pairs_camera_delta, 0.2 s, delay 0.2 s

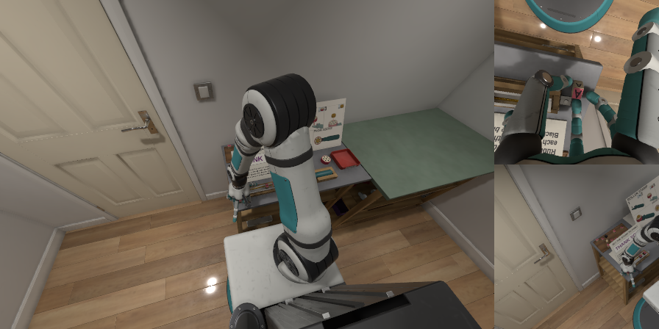R -38 181 859, -1 62 78, -88 -38 29, 34, tips 0 -25 146, 112 -37 130, 15 21 147, -15 20 147, -112 -36 129. Base. Camera 818, 0 -60 -80

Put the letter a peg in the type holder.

position x=+0 y=+2 z=-2 rotation rx=+1.0 ry=+16.5 rz=+20.7 grip=-9 thumb thumb_x=+0 thumb_y=+4 thumb_z=+0 index index_x=+1 index_y=+0 index_z=-1 middle middle_x=-3 middle_y=-4 middle_z=+0 ring ring_x=+3 ring_y=-4 ring_z=+0 little little_x=+1 little_y=+0 little_z=+1
